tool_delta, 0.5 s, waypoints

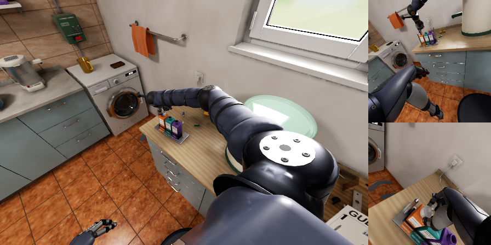R -134 617 664, -6 100 4, 40 -1 92, 15, tips 14 25 125, 16 67 125, 7 43 71, -9 40 63, -21 40 57. L -262 629 18, 33 94 7, -7 10 -99, 96, tips 15 12 123, 21 -106 124, 4 -106 125, -13 -107 122, -28 -104 102. Base. Head -44 47. Camera 776, 0 73 68, 100 0 0

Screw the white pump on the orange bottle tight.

R500500500500500500505t492498499i507505500m500500499r500500500l500500500 L500500500 B500500500
